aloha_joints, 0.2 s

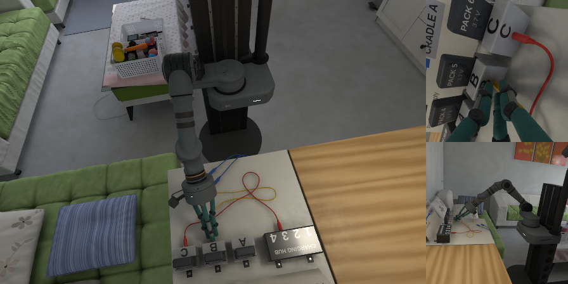R joints 94 -89 42 90 -103 -9 -50, 678 -173 799, 73 6 -69, -26 -90 -36, 13. Torso joints 561. Base. Camera 790 -115 1582, -50 0 -86, 15 98 -9
[1.636, -1.550, 0.725, 1.574, -1.797, -0.151, -0.870, 0.10, 0.561, 0.000, 0.000, 0.000]

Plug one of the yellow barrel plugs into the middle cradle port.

[1.642, -1.555, 0.721, 1.578, -1.796, -0.152, -0.871, 0.19, 0.561, 0.000, 0.000, 0.000]
